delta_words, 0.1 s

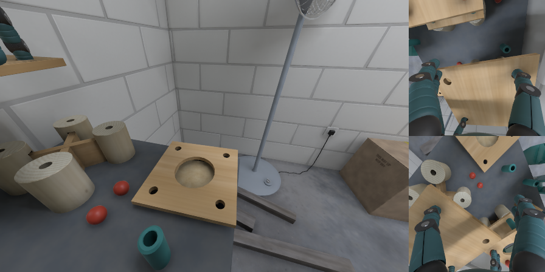R -235 10 186, 8 99 -9, 60 -12 -79, 126, tips 0 -75 146, 12 74 147, -12 74 147. L -397 8 92, 10 99 -4, -88 11 46, 126, tips 0 75 145, 12 -74 147, -12 -74 147. Base. Head -46 34. Camera 303, 0 57 82, 100 0 0

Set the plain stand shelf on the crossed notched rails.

R right 4 away 4 tipaway 1 cw 3 tipright 1t500500500i500500500m500499500 L left 7 near 5 ccw 2 tipleft 1t500511495i500501500m500500500 B503487460
